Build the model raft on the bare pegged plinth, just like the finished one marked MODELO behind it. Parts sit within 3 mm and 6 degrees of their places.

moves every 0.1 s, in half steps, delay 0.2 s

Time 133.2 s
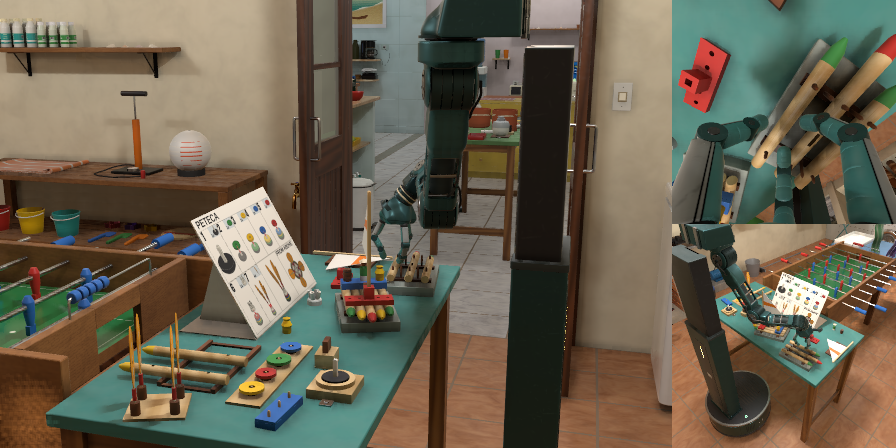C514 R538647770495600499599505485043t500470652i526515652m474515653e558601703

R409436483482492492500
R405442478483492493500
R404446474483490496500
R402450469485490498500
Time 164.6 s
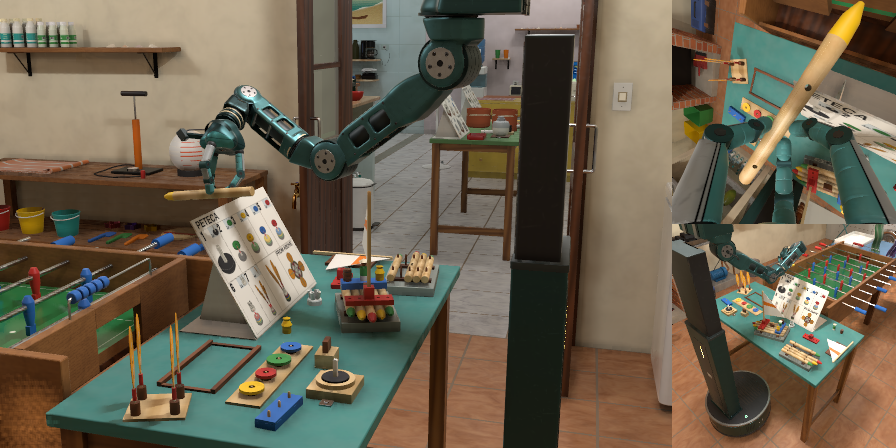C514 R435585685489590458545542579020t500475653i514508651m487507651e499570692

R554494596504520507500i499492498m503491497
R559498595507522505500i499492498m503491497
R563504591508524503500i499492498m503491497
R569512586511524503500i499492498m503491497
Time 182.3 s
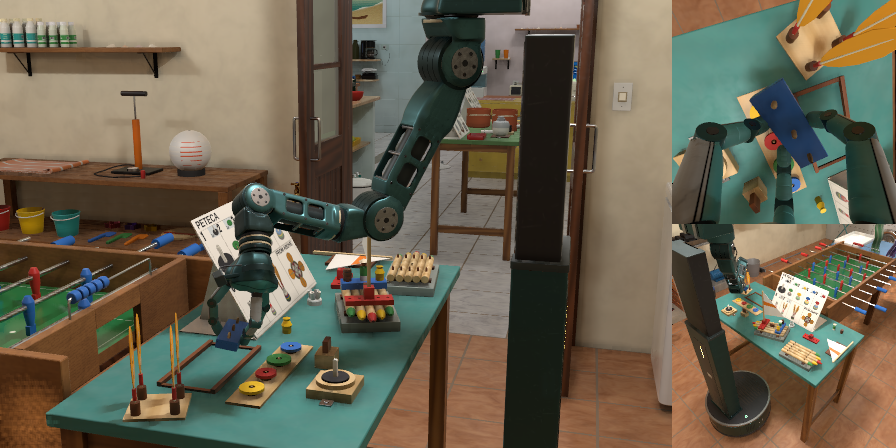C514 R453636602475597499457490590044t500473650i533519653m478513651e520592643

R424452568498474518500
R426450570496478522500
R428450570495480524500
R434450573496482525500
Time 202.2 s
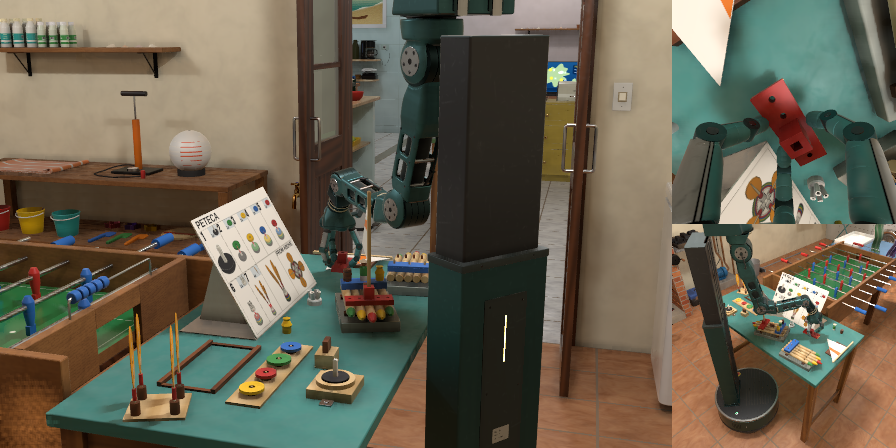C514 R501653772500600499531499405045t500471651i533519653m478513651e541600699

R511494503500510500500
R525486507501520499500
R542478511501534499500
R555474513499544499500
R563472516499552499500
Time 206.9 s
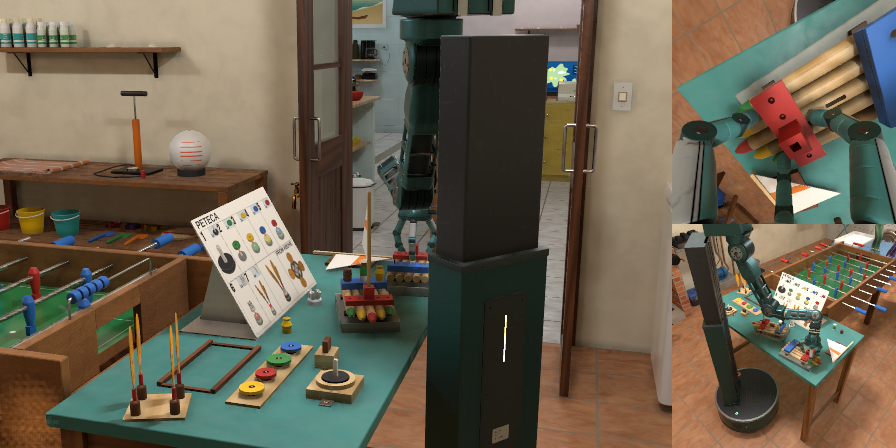C514 R554651787500600495405498469070t500456653i538522653m463522653e546594718

hold
R499502499
hold
R500502497
R499502496t500501500
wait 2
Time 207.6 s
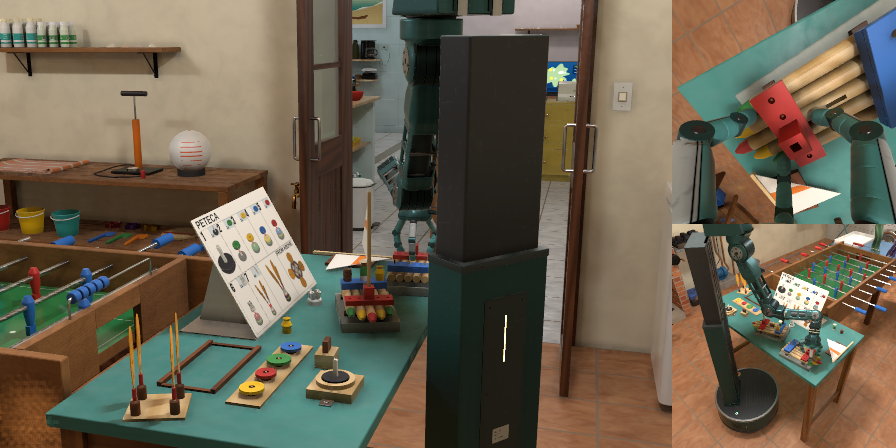C514 R555651787500600496405499469073t500455652i539522653m462522652e546594718

hold
Rt500501500
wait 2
R499496499t500502500
R499484499e500482500
R500466500t500501500e500464500
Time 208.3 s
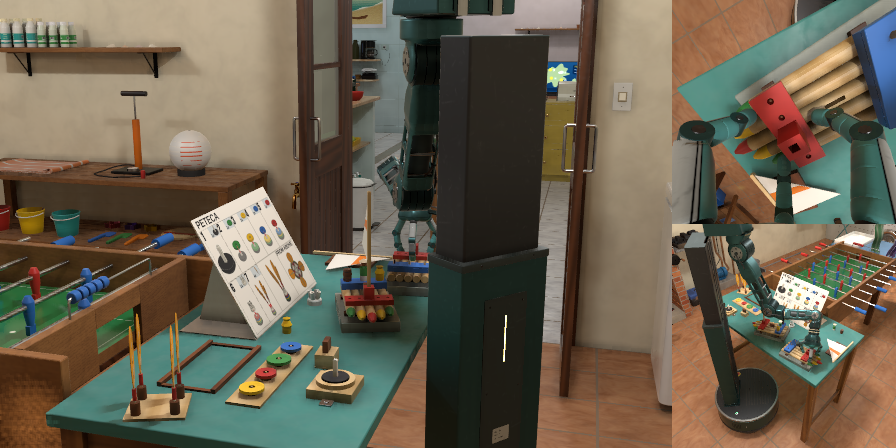C514 R555651786500600496405499469072t500455652i539522653m462522652e546594718

R500458500t500499500m501500500e501454501
R500464500t500499500e500462500
R500478500e500476500
hold
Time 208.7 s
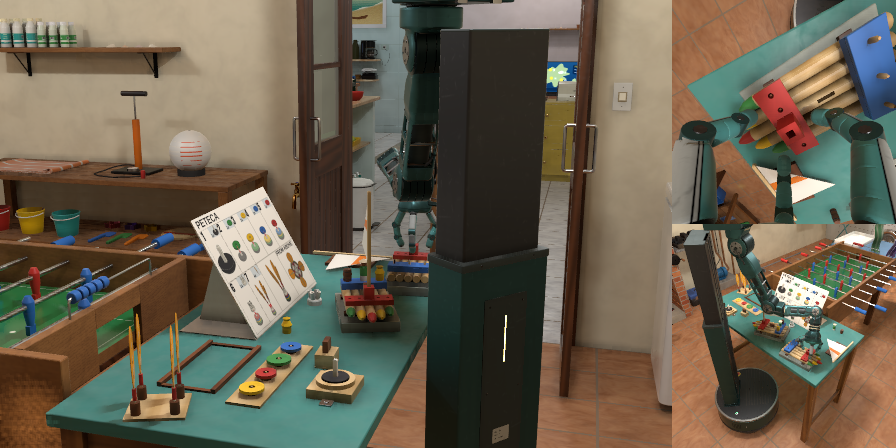C514 R554644786500600495405498469072t500456652i539522653m461522653e546589718

hold
R500498500
R492484494501490501500
R482470486503480503500
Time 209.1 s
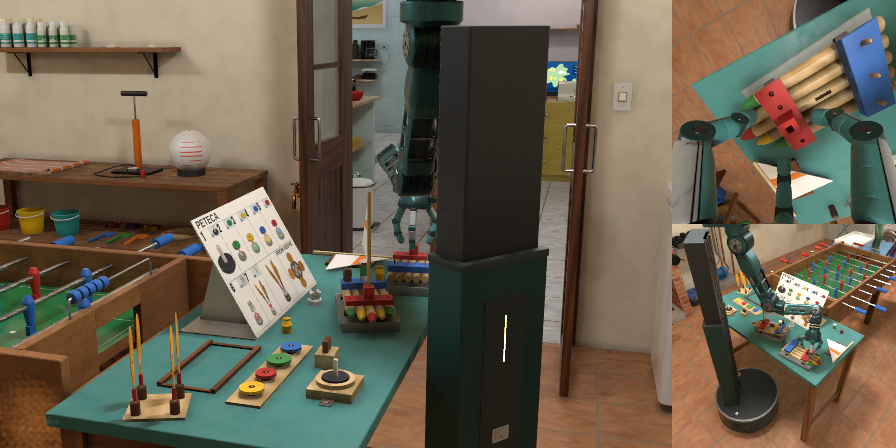C514 R554643786500600495405498469072t500456652i539522653m462522653e546586718

R466454474504468502500
R452442465504458502500
R437440454507450502500
R428444447510446502500
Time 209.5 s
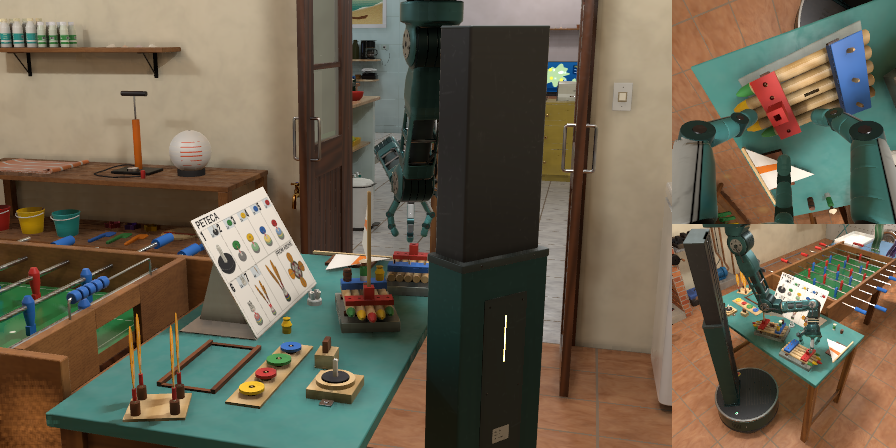C514 R549635782499600498412498453072t500456652i538522653m462522653e546588713

R420450438510448502500
R420458435511450503500
R419466431510452505500
R417472429508456506500
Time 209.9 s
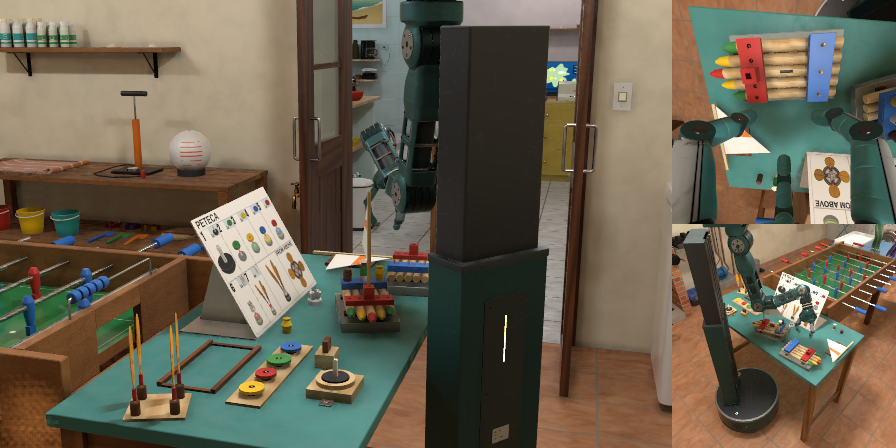C514 R534624771498600504434502425072t500456652i538522653m462522653e545592700

R417476426508458509500
R420480424508458509500
R425482420508458509500
R428484414505458509500
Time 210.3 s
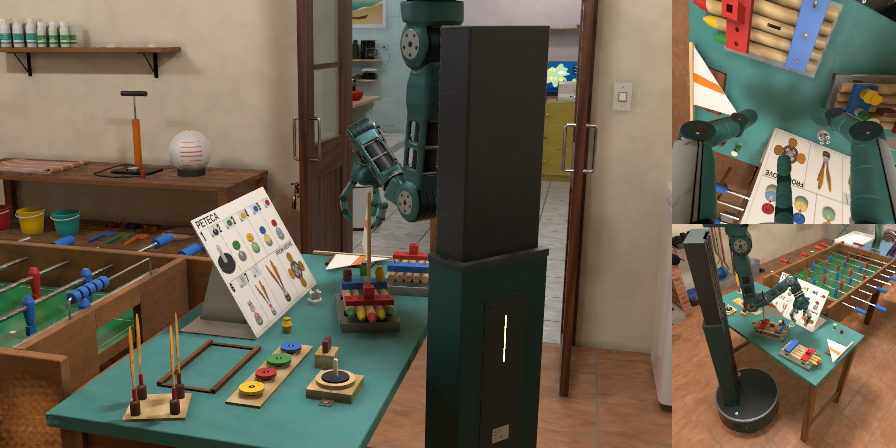C514 R518618756492599510461506408072t500456652i538522653m462522653e548593687

R432488410504458510500
R438492408502458509500
R443496404501458507500
R447500402500458506500
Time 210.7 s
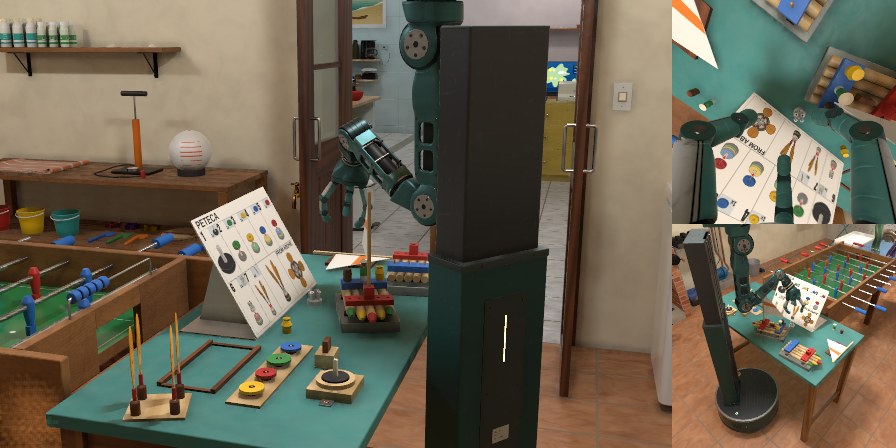C514 R503614737483598511490510401072t500456652i538522653m462522653e555593679

R450506400498458504500
R456514397499456501500
R463520396497456500500
R470526395497458497500
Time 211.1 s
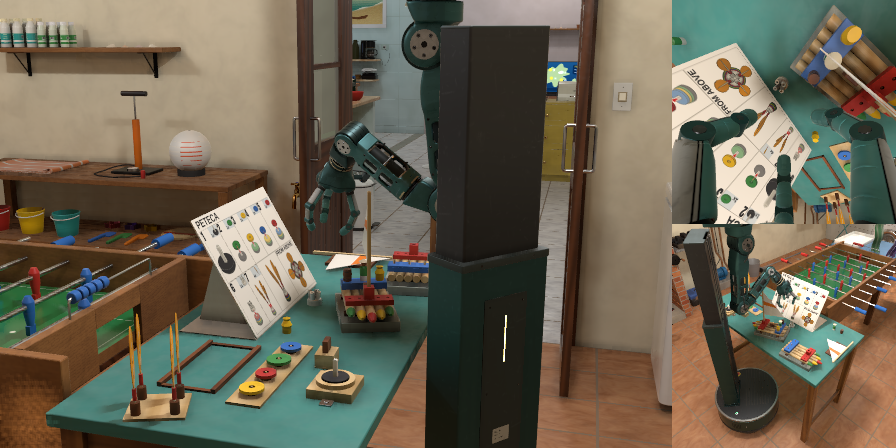C514 R493615717478597506520511403072t500456652i538522653m462522653e563592678

R479534396495460494500
R486538394496460493500
R491540395496460493500
R497542395496460493500
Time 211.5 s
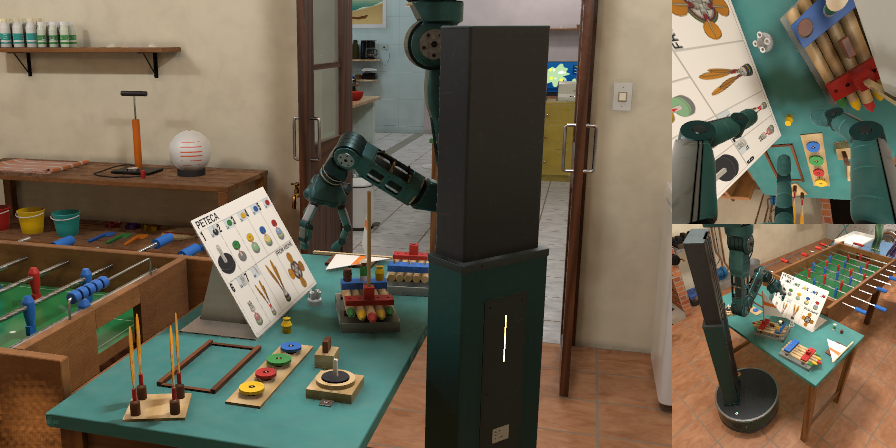C514 R488620695481598499548509413072t500456652i538522653m462522653e568592683

R501544394495460491500
R504546394498460491500
R508546396499460493500
R513544394497460494500
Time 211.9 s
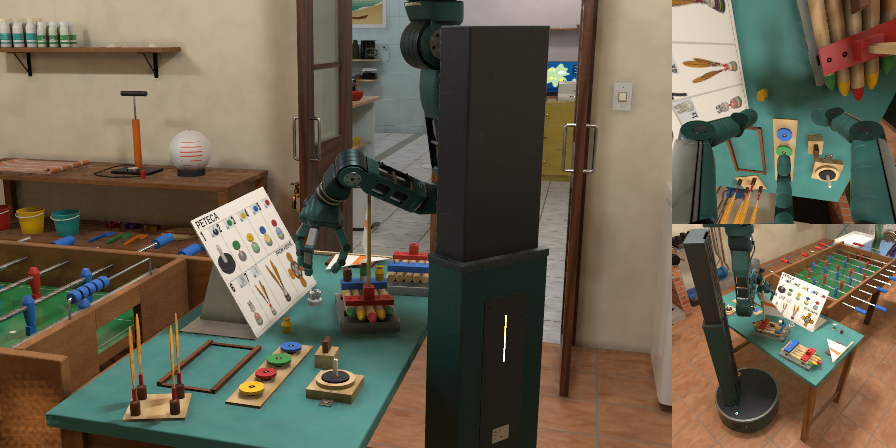C514 R489629673487599494571505430072t500456652i538522653m462522653e567592688

R515542395496458496500
R520540396496460496500
R521536403497462497500
R520532415496466498500
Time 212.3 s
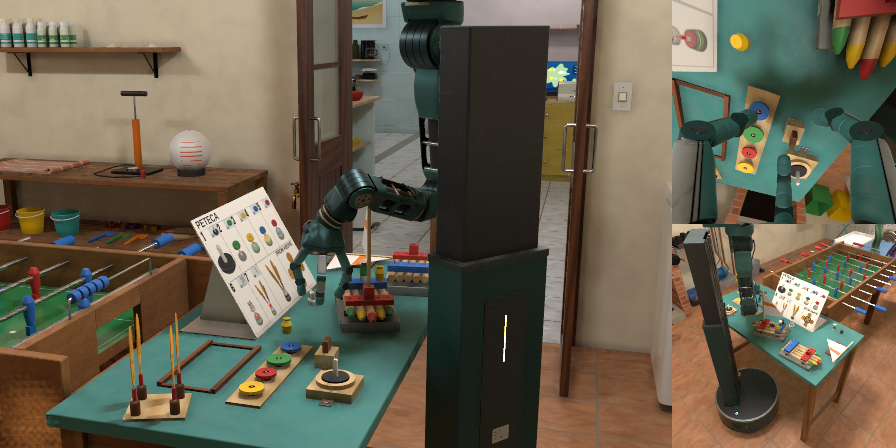C514 R492637651493599491589502454072t500456652i538522653m462522653e561592691

R518526433496474498500
R514518453496482498500
R507508475
hold
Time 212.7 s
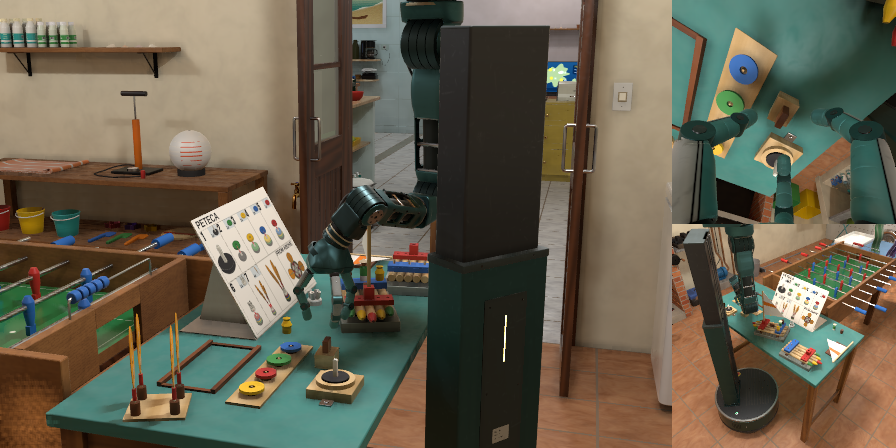C514 R496643637497599489596500473072t500456652i538522653m462522653e556593689

R500502500500500500500
hold
hold
hold
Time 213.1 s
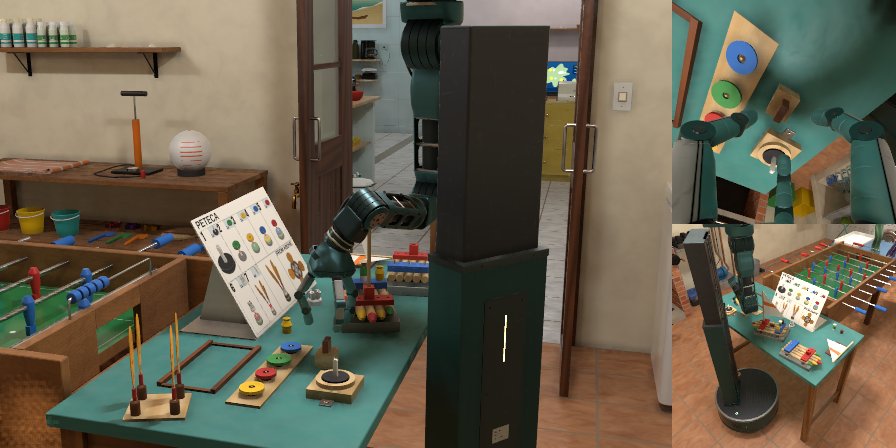C514 R497644633497599488597500477072t500456652i538522653m462522653e556593688

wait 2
R500516500500498500500t500506500i495497500m505497500
R497534500t500511500i490494500m510494500
R497540500500498500500t500512500i489494500m511494500
R499536499t500512500i489494500m511494500
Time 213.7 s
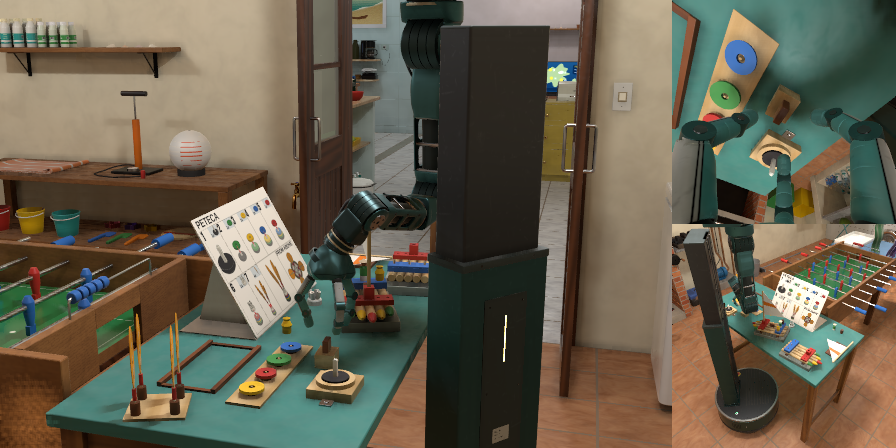C514 R497646633498599488597500477067t500459653i537521653m464521653e556593688

R500532500t500506500i495497500m505497500
R501528501t500505499i494497498m506497498
R501516501t500502500i498499500m502499500
Rt500501500i498499500m502499500
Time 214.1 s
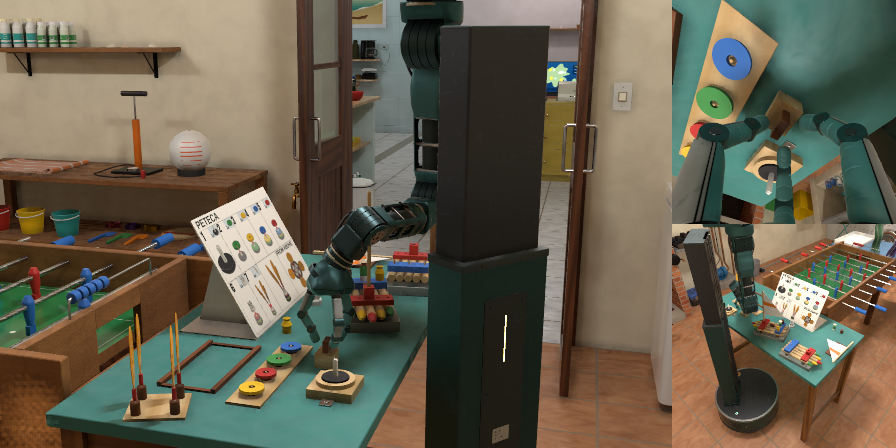C514 R496654633498599488598500478042t500472653i526515653m474515653e556593688

R500500500t500504498i495497498m505497498
Rt500502500i499499500m501499500
Rt500501500i498499500m502499500
Rt500504499i495497498m505497498
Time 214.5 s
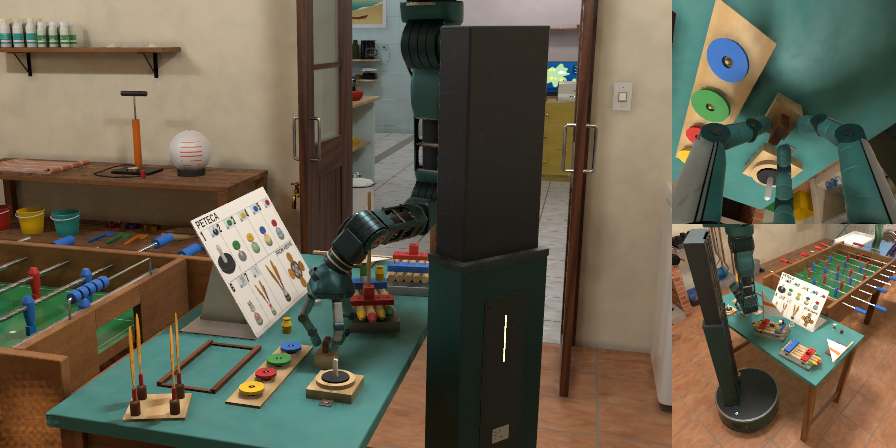C514 R497655634498599488598500478034t500475651i522513651m478512651e556593689

Rt500500501i500500501m500500501
Rt500502499i498499499m502499499
Rt500505499i494497498m506497498
Rt500501500i499500500m501500500
Rt500503500i496497499m504497499
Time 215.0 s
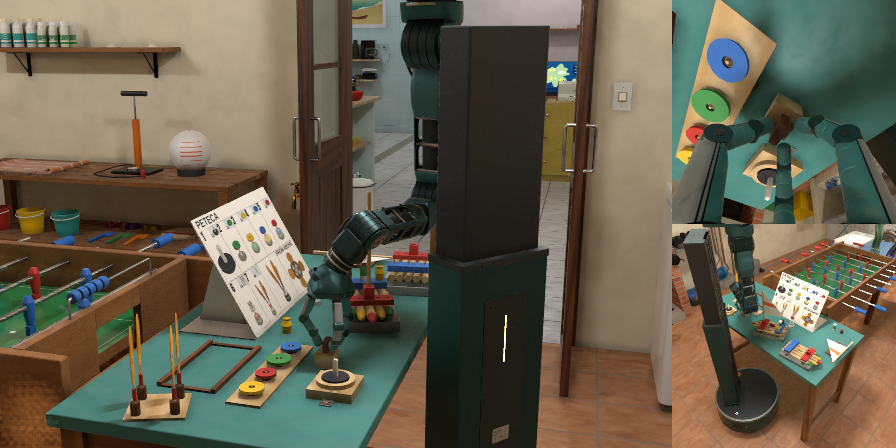C514 R497655634498599488598500478029t500477652i520511651m480511651e556593689

Rt500496501i504503502m495503502
Rt500497501i504502502m496502502
hold
Rt500503501i498499501m502499501
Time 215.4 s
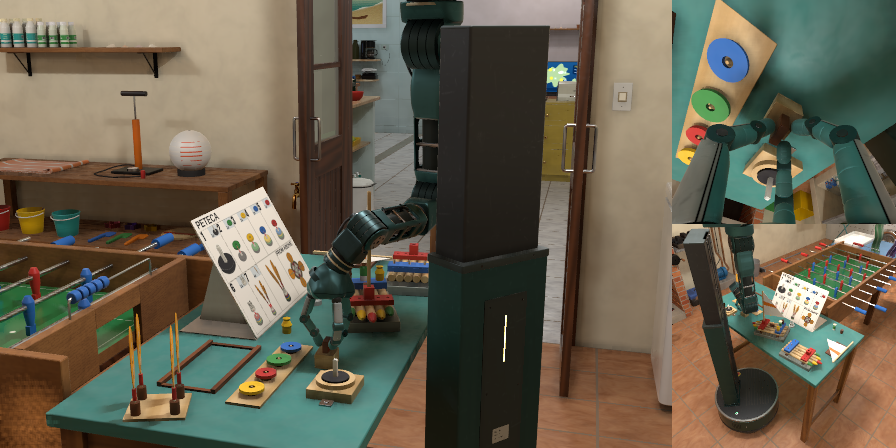C514 R497655634498599488598500478023t500479651i517510651m483510651e556593689

Ri496498500m504498500
Rt500505500
Rt500505500i495497500m504497500
Rt500505500m504498500
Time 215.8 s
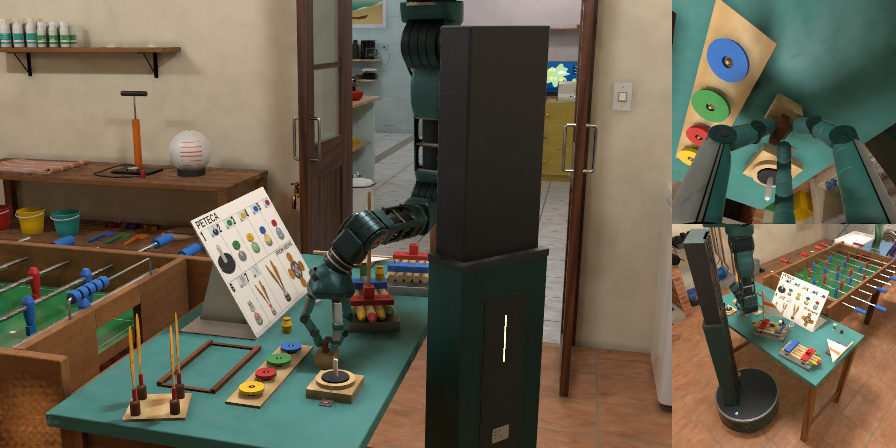C514 R497655634497599488598500478024t500479653i518510652m482510652e556593689

Rt500505500i496498500m504498500
Rt500500499i500500499m505497500
hold
Rt500500499m506497499
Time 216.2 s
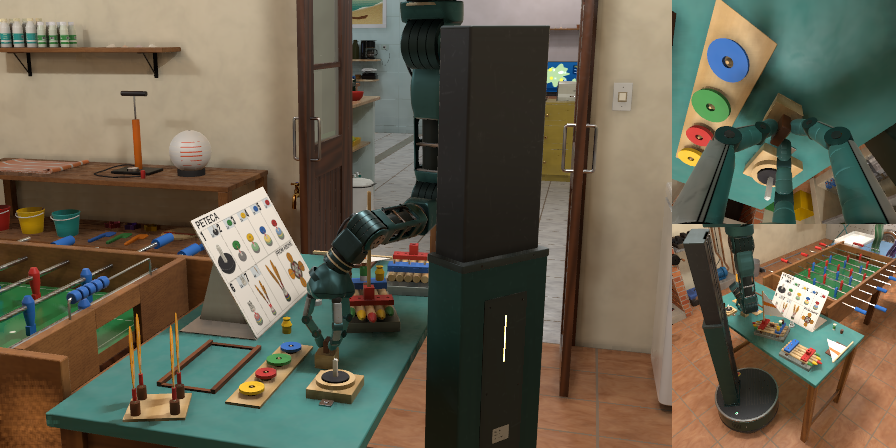C514 R497655634497599488598500478017t500483654i515508653m485509653e556593689

Rt500506498i495497499m503498498
Rt500510497i491495497m505497496
Rt500513495i488493494m508495494
Ri490494495
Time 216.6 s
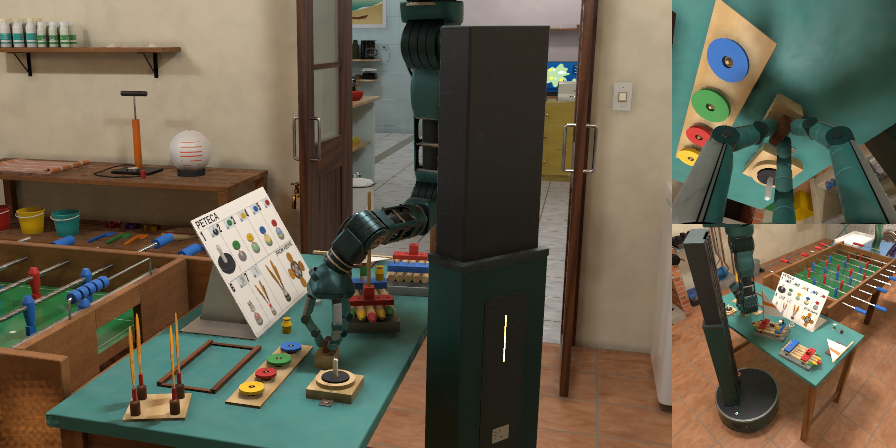C514 R497655634497599488598500478015t500482653i514508652m489507653e556593689

Rt500511495i493495496m507495496
Ri493496496m508495495
hold
hold
R499480499
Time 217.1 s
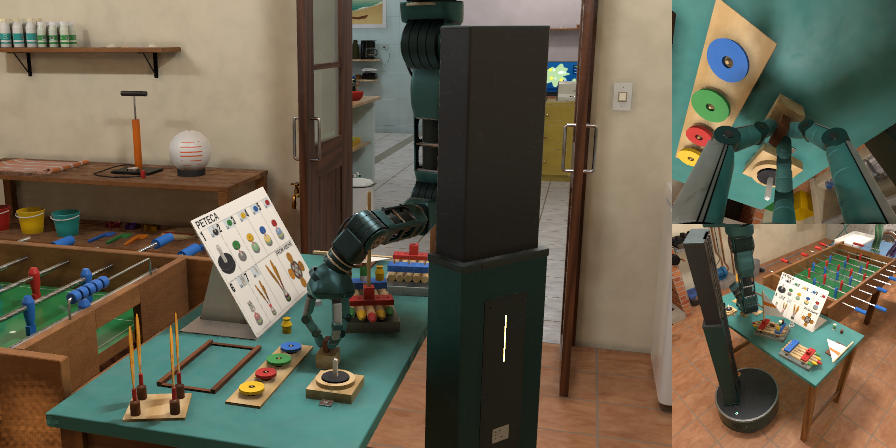C514 R497655634498599488598500478011t500482653i510506651m490506651e556593689

R499460499
R500448500
R501448501
R500466500
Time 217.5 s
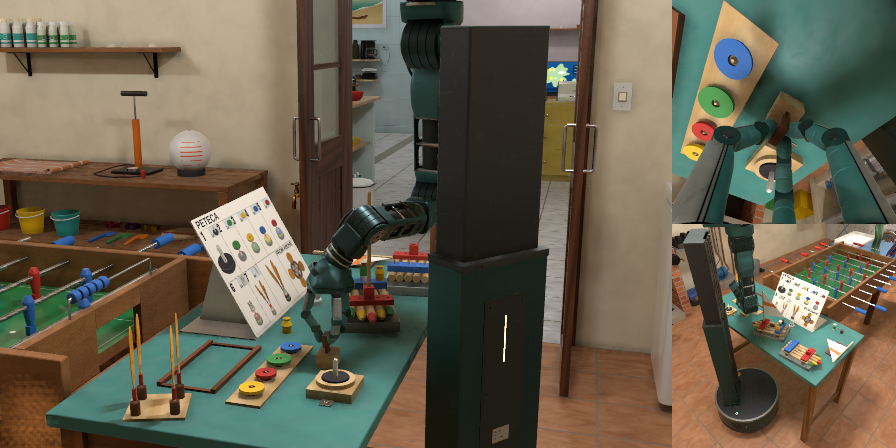C514 R496651633497599488598500478010t500482653i510506650m491505651e556593689

hold
R500498500
hold
R500500503
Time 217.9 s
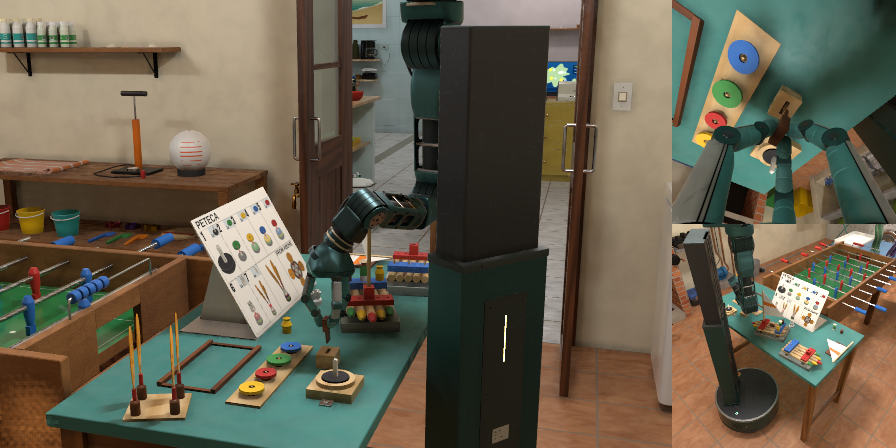C514 R497644633497599488598500478010t500482653i510506650m491505650e555593688

R496496520500506500500
R492488539500516500500
R488480565499526501500
R484472584497534503500
R484468598497540503500
